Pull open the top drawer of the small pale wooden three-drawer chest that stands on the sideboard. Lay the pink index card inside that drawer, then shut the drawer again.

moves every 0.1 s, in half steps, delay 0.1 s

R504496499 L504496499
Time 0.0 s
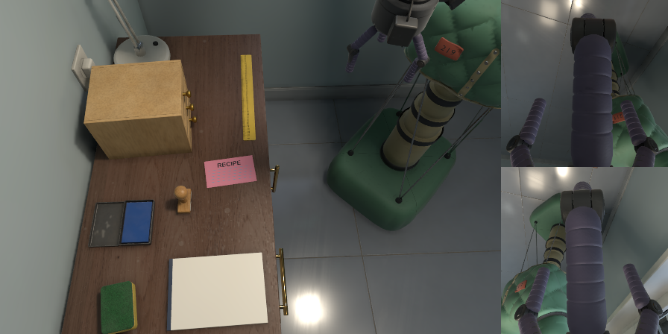C563 R518618470500600500427500568102e593518495 L559621364500600500427500568102e642536379

R504500499 L504500499
R504510499e494516499 L504510499e496518499
R502524500e496530499 L504524499e496532499
R502540502e496548499 L504542501e496550501
R502552502e494556499 L502554502e494558501
R504564501e492560497 L502564502e494564499
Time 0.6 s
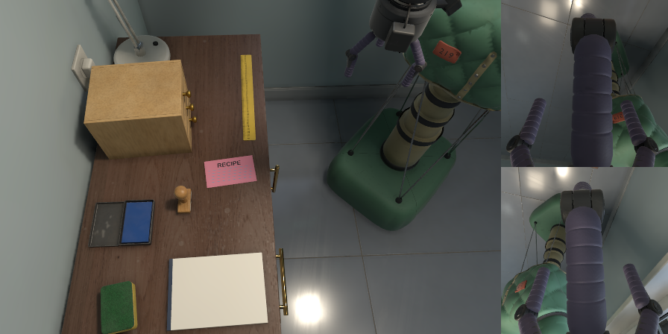C563 R518622469500600500427500568102e593522495 L559624364500600500427500568102e642540379

R504562499e492560497 L504564501e494562499
R504556499e494556497 L504556499e496558499
R502546500e496552499 L504546499e496552499
R504546501e496552499 L504546499e496554499
R504546501e496552499 L502546500e496556499
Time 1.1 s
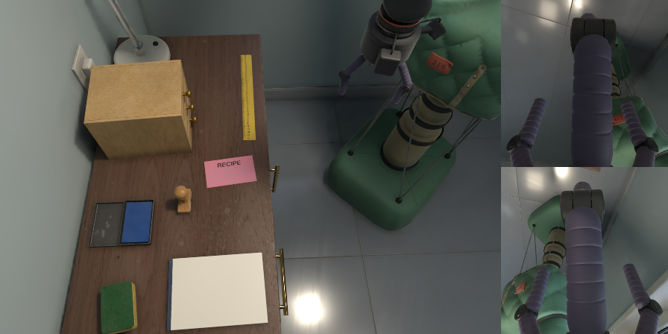C563 R518634470500600500427500568102e593533494 L559637364500600500427500568102e642551379

R504550499e494554499 L502550500e496558499
R502548500e496556499 L502548500e496558501
R502550500e496556499 L504550501e496558501
R504546499e496554499 L504548501e496556501
R504546499e496554499 L504546499e498554500
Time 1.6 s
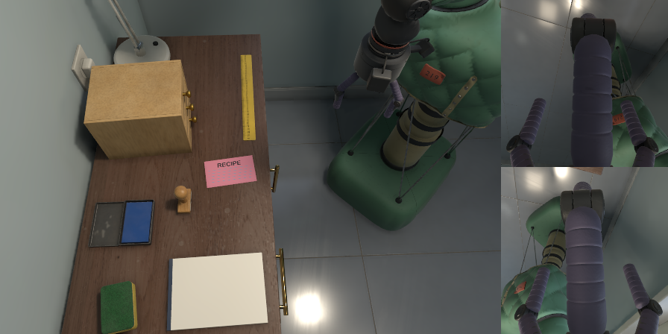C563 R518645470500600500427500568102e593544494 L559648364500600500427500568102e642562379

R504548499e496554499 L504548499e496556499
R502548500e496556499 L502550500e496558499
R502544502e498556500 L502544500e498558500
R502532502e500548500 L502534502e498550502
R504518499e500530500 L504518501
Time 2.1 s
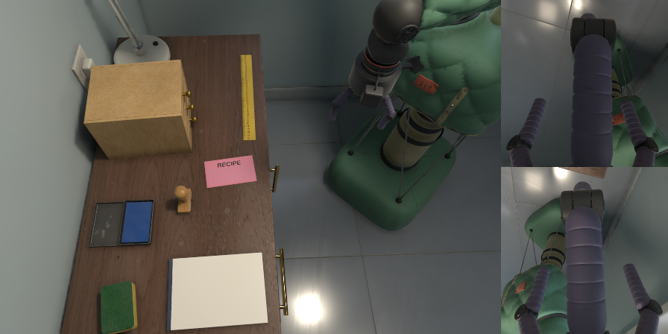C563 R518655470500600500427500568102e593554494 L559658364500600500427500568102e642573379

Re498516498
hold
hold
hold
hold
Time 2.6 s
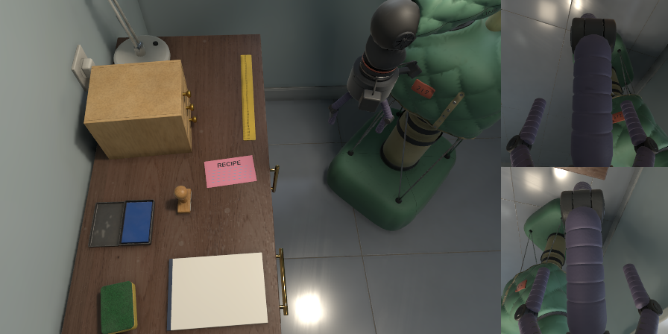C563 R518658469500600500427500568102e593558495 L559660364500600500427500568102e642576379

L492502503501504504500
L481506508501510508500
L460516515502518516500
L440522522503526522500
L425528528502532528500
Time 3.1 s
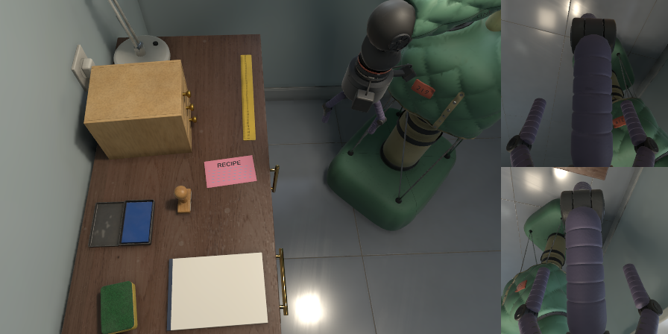C563 R518658469500600500427500568102e593558495 L554662365495600501432496573102e641577379

L417528531500536532500
R502496502 L415528531498538534500
L413526531496538535500
L413524529494536535500
L415522529492536535500
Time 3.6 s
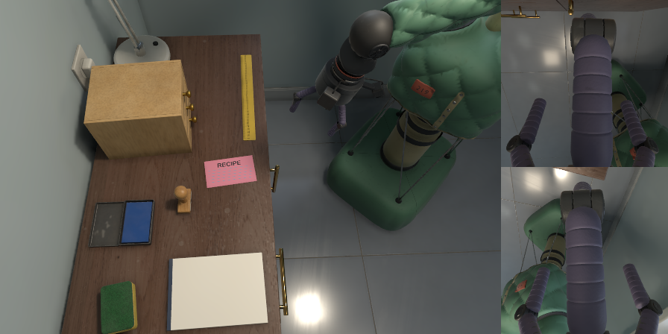C563 R518658470500600500427500568102e593558495 L535669372473596505457483589102e635583381

L417520527491534537500
L419516526489532538500
L420514524484532536500
L420512524482530536460
L422510524480530537460
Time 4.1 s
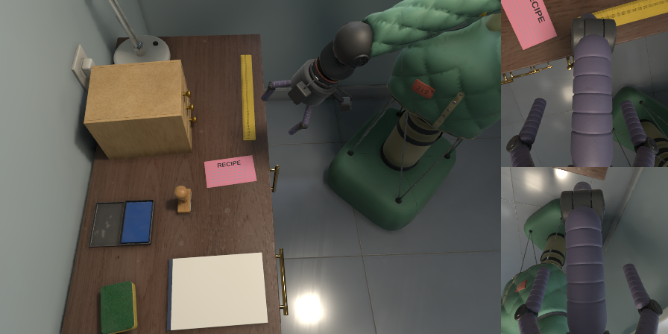C563 R518658470500600500427500568102e593558495 L518673378452587506483484597102e629589383

L424508522481528539460
L428506519478526537500
L432504517476524537500
L436502516474522536460
L438502516472520536460
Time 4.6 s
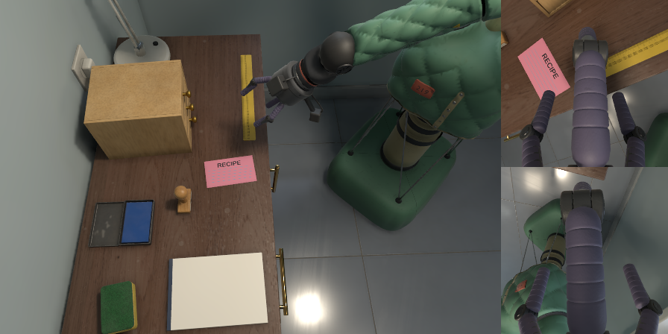C563 R518658470500600500427500568102e593558495 L504675382434575505502495600070e625594385

L439498516470518536472
L441496513468518536500
L445496513466516535500
L451494514466514535500
L455492514464512535500e482550520
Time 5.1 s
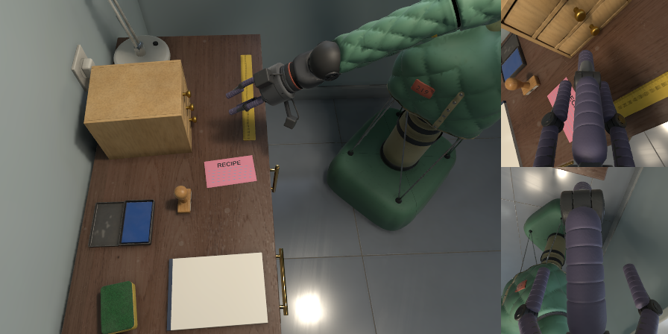C563 R518658470500600500427500568102e593558495 L491676384418558501514518597034e621601388

L459490513464510535500e487554522
L463488513462510535500
L468488514462508533500
L472488516462506533500
L476484517462504533500
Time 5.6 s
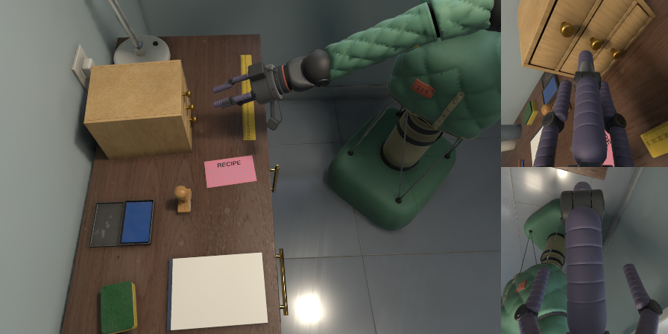C563 R518658470500600500427500568102e593558495 L483674387407536495513546588034e618610392

L482486516462504531500
L486482514463502529500
L491488511471500524500
L495490509480500517500
L499492506487500510500
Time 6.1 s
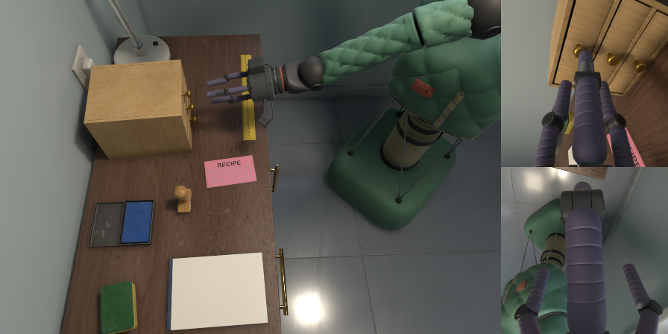C563 R518658470500600500427500568102e593558495 L479672390402515491504567574034e615618395

hold
hold
L502496500500500502500
hold
hold
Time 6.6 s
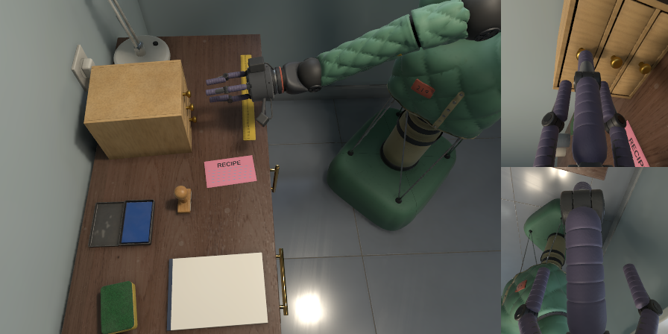C563 R518658470500600500427500568102e593558495 L478672391401512490502570571034e614620396

L504496499
L498496500
L490496499
L473496497
L457498497
L447498497
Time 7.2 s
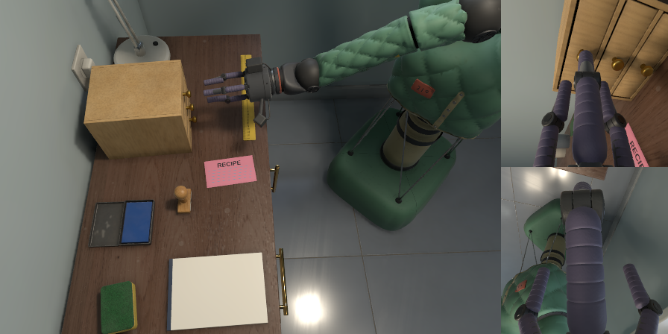C563 R518658470500600500427500568102e593558495 L476672391401512490501570571034e613622396

L447500497
L457500495
L473500495
R504496499 L486498498
L496496499
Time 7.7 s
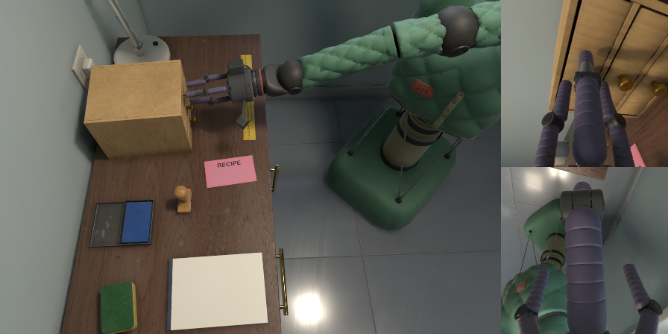C563 R518658470500600500427500568102e594558495 L466673390401512490502570571034e609635400

hold
hold
L504496499500500500465
hold
hold
hold
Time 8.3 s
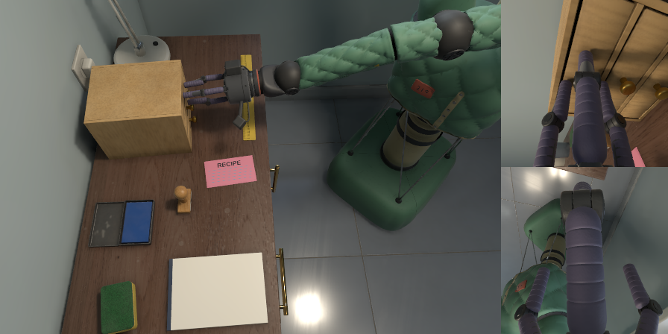C563 R518658470500600500427500568102e594558495 L465673390401512490501570571034e608637400

hold
hold
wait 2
L508496501
L516496502
L533496504
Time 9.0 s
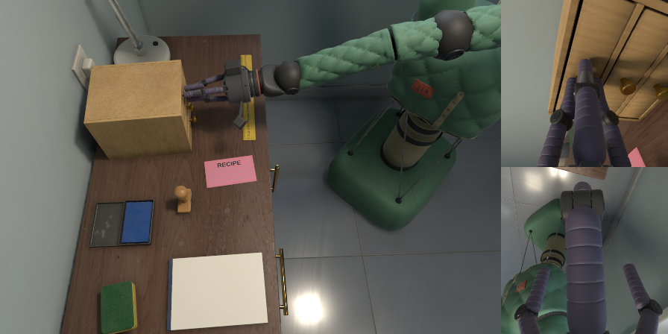C563 R518658470500600500427500568102e593558495 L465673390401512490501570571016e609636400

L553496505
L576496509
L594496510
L606496513
L612496512
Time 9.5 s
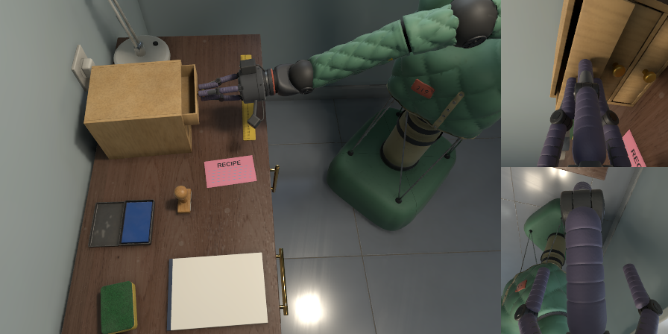C563 R518658470500600500427500568102e593558495 L475673391401511490501570571016e613623397

L606498513
L598498512
L578498510
L557498507
L535498506500500500518
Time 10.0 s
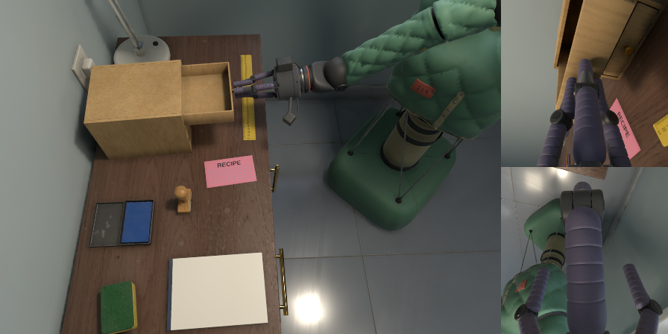C563 R518658470500600500427500568102e593558495 L496673393401511490501570571016e622608393

L519498504
hold
hold
hold
hold
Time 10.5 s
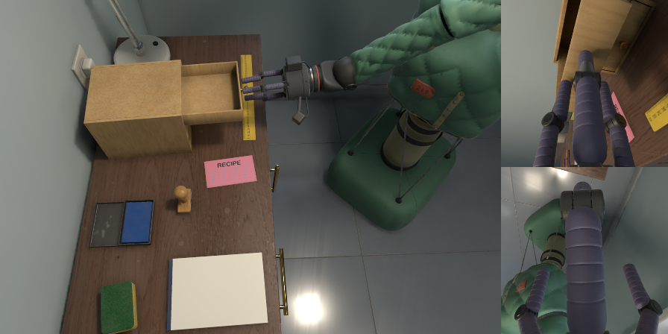C563 R518658470500600500427500568102e593558495 L500673393401512490501570571035e624606393

hold
hold
hold
L504494499
L506492499
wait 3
L514494502
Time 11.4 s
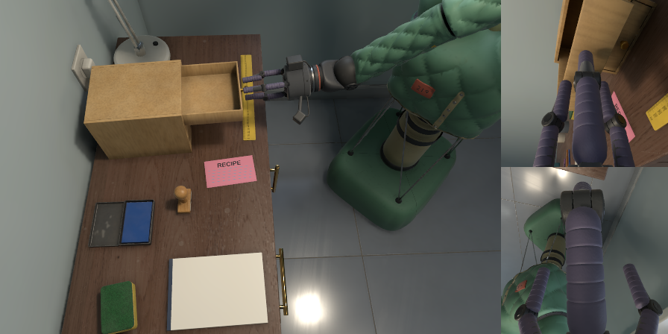C563 R518658470500600500427500568102e593558495 L500673393401512490501570571035e625605392

L529496502
L548500500498502498500
L557506491498502496500
L547518472493504493500
L526532452489506489500
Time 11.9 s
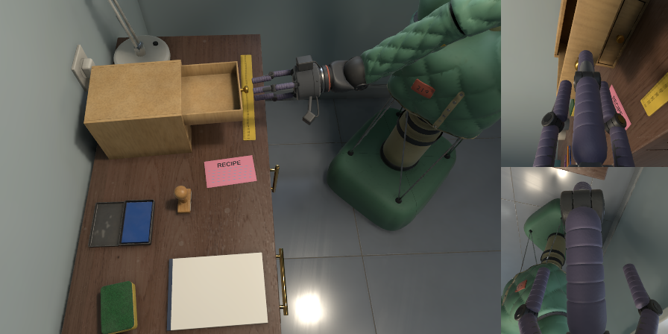C563 R518658470500600500427500568102e593558495 L507673393401513491502571570035e627602391

L495548426482508484500
L468558407477510481500
L451564395475512479500
L444566392477512479500
L439558399480510482500
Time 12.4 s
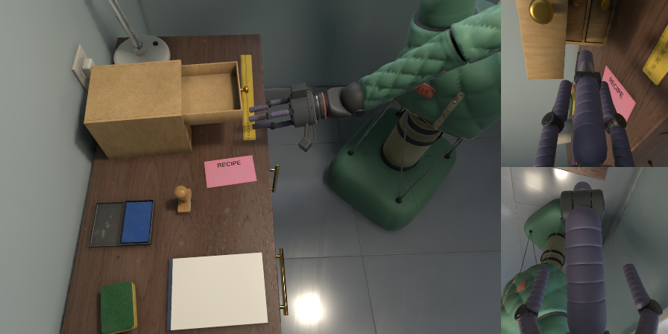C563 R518658470500600500427500568102e593558495 L502686374403524495517580558035e626611380

L434548408484508486500
L431534420489504491500
L433522434493502495500
L446512452
L462504469
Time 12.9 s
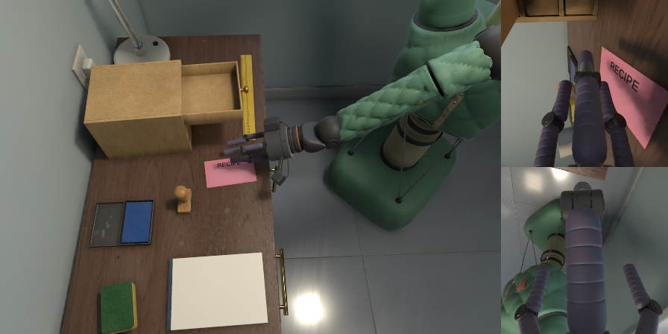C563 R518658470500600500427500568102e593558495 L489693360405530497525582551035e620625375

L480498482
hold
hold
hold
hold
L502496502
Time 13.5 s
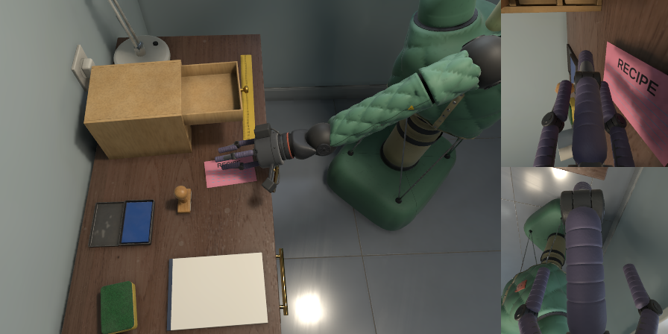C563 R518658470500600500427500568102e593558495 L485694357405530497525582551035e617631375

L502498502
L502502502
L504508501
L504516501
L504520501
L504518501
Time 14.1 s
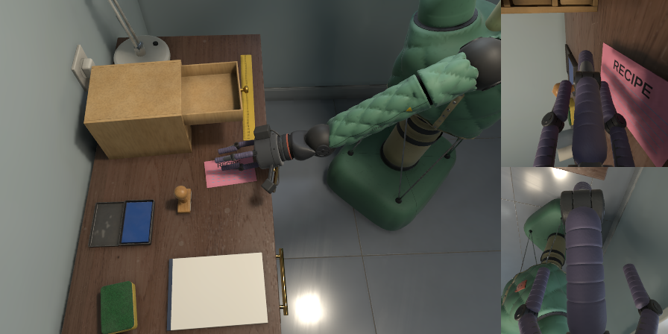C563 R518658470500600500427500568102e593558495 L485696357405530497525582551035e617633376

L504510501
L512504500
L525500503
L543498503
L559498505
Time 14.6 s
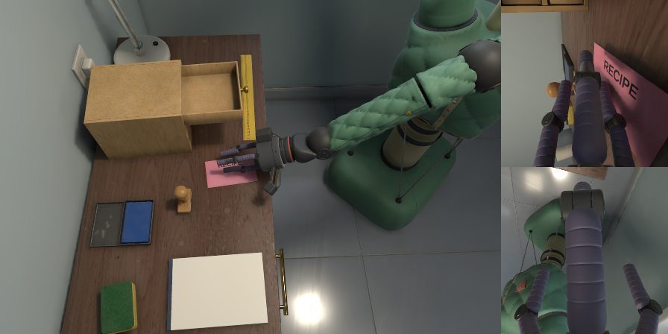C563 R518658470500600500427500568102e593558495 L486699357405530497524583551034e617634375

L569498503
L573498505
L575498505
L571498505
L559498503
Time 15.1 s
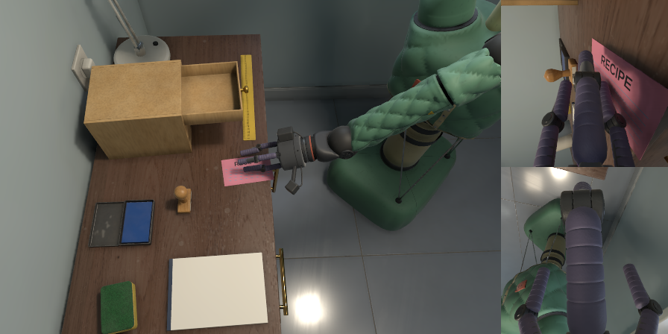C563 R518658470500600500427500568102e593558495 L500699357405530496524583551034e624624371

L545498502
L528490500
L516482502
L516478500498500500500
L524478499496500501500
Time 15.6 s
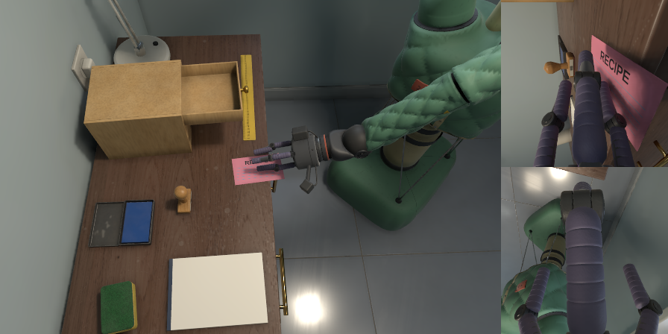C563 R518658470500600500427500568102e593558495 L507698358405530497524583551035e628619369

L542484497491502505500
L558490497483504508500
L572496495474504515500
L578504496466506518500
L582510494462506521500
